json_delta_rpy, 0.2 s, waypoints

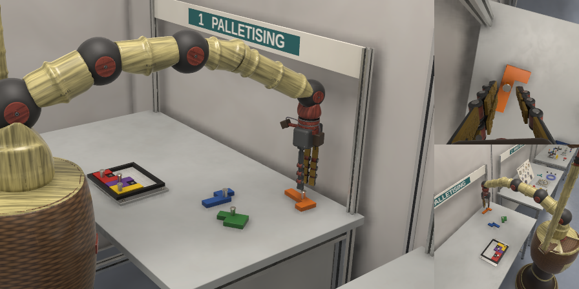R 819 252 76, 0 0 -100, -72 -70 0, 36. Base. Camera 306 -1392 888, 14 92 -38, 99 -14 1

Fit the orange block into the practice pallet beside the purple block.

{"arm": {"position": {"x": -0.8, "y": 0.1, "z": -14.7}, "rotation": {"roll": 0.0, "pitch": 0.1, "yaw": 0.0}, "grip": 0.06}, "base": {"forward": 0.2, "left": 0.0, "turn_left": 0.0}}
